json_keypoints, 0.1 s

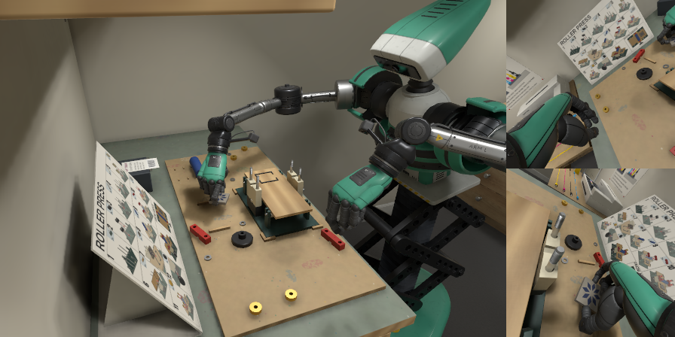R 684 -68 848, 0 0 -100, 51 86 0, 30, tips 15 16 111, 16 77 111, 6 45 62, -10 43 56, -22 42 51. L 526 307 984, 0 0 -100, -100 0 0, 4, tips 15 -38 125, 24 -56 125, 6 -57 125, -10 -40 66, -21 -39 60. Base. Camera 898 767 1415, -31 -82 -47, -94 35 1
{"right": {"points": [683.3, -68.1, 968.1, 670.9, -89.4, 848.0, 696.4, -46.4, 848.1], "thumb": [15.3, 16.0, 110.6], "index": [15.5, 76.7, 111.1], "middle": [6.0, 45.4, 62.3], "ring": [-10.0, 43.4, 55.7], "little": [-21.9, 42.1, 50.8]}, "left": {"points": [525.5, 306.7, 1103.6, 513.8, 306.7, 983.6, 537.6, 306.7, 983.6], "thumb": [14.6, -37.5, 124.9], "index": [23.9, -56.0, 125.4], "middle": [5.9, -56.7, 125.4], "ring": [-9.6, -40.3, 66.2], "little": [-21.2, -39.1, 59.6]}, "base": [0.0, 0.0, 0.000]}

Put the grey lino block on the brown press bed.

{"right": {"points": [681.6, -68.8, 1019.6, 672.8, -83.7, 899.5, 691.0, -53.6, 899.6], "thumb": [15.0, 21.4, 110.1], "index": [15.9, 71.8, 109.8], "middle": [6.0, 45.4, 62.2], "ring": [-10.1, 43.7, 55.5], "little": [-21.5, 42.1, 50.7]}, "left": {"points": [525.4, 306.8, 1103.6, 513.7, 306.7, 983.5, 537.5, 306.7, 983.6], "thumb": [14.6, -37.6, 124.9], "index": [24.0, -56.8, 126.0], "middle": [5.7, -56.8, 125.4], "ring": [-9.7, -40.5, 66.2], "little": [-20.9, -39.1, 59.6]}}
